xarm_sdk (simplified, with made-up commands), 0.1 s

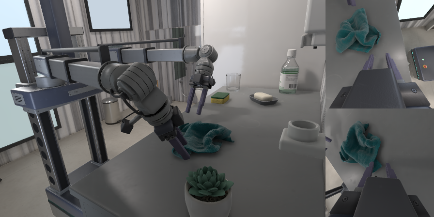R 887 -300 901, 12 51 -85, 54 -75 -38, 36. L 797 -53 912, -3 -59 -81, -100 4 0, 36. Camera 1125 -721 1183, -54 77 -32, 83 55 -8
right.set_servo_cartesian([886.8, -300.0, 901.4, -156.2, -21.4, 26.6])
right.set_gripper_position(379)
left.set_servo_cartesian([796.6, -52.7, 911.9, 179.9, -36.0, -92.4])
left.set_gripper_position(381)

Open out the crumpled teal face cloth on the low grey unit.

right.set_servo_cartesian([886.2, -302.6, 890.2, -164.3, -21.0, 30.0])
left.set_servo_cartesian([787.3, -68.3, 911.4, 180.3, -35.7, -99.2])
